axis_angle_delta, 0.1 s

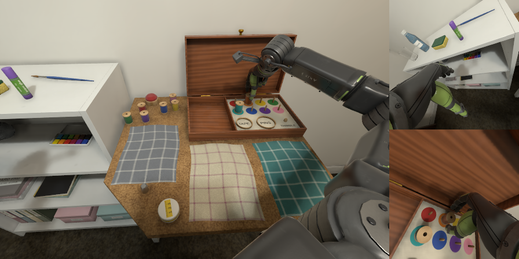R 481 -542 73, 1 0 -100, 79 -61 1, 42, tips 15 18 124, 24 76 125, 7 76 125, -10 40 66, -21 39 60. L 499 250 185, 0 0 -100, -100 0 0, 96, tips 15 12 123, 21 -106 124, 4 -106 125, -13 -107 122, -28 -104 102. Base. Head -31 43. Camera 92 -44 428, 62 -38 -68, -52 -85 0

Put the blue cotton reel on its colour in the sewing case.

right position: 0.3 0.6 2.3; rotation: 0.11 0.09 0.99 0.5; gripper: 4.3; thumb: 0.0 -0.1 0.0; index: 0.0 0.0 0.0; middle: 0.0 0.0 0.0; ring: 0.0 0.0 0.0; little: 0.0 0.0 0.1
left position: 0.0 0.0 0.0; rotation: -0.99 0.15 0.02 0.1
base: 0.0 0.0 0.0
